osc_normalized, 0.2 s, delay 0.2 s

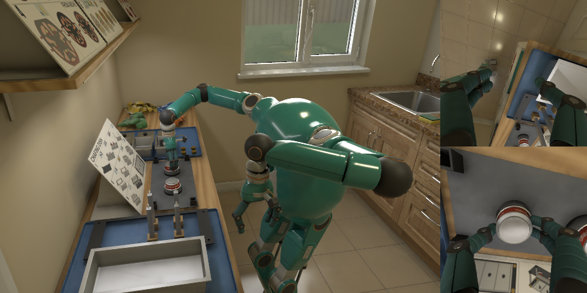R 417 -355 56, 0 1 -100, 1 100 1, 51, tips 0 -35 145, 12 34 146, -12 34 146. L 363 346 203, 0 1 -100, 100 0 0, 71, tips 0 45 145, 12 -44 146, -12 -44 147. Base. Camera 724 942 775, -36 -83 -43, -92 40 -1

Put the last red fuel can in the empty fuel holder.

[0.000, 0.000, 0.000, 0.000, 0.000, 0.000, 0.16, 0.000, -0.057, 0.006, 0.000, 0.050, 0.006, 0.000, 0.044, 0.006, 0.078, -0.122, -0.001, -0.001, 0.001, 0.064, 0.27, 0.000, -0.025, 0.000, 0.000, 0.025, 0.000, 0.000, 0.025, 0.000, 0.000, 0.000, 0.000]
